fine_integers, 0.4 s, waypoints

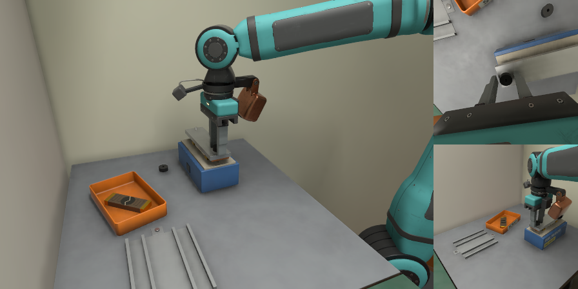R 512 -5 114, 0 0 -100, 49 -87 0, 35. Camera 436 609 402, 12 -90 -42, -99 -13 0
51178,-523,11448,30350,7984,9,3535

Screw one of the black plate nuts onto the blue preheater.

51165,-542,11444,22297,22122,1,3535
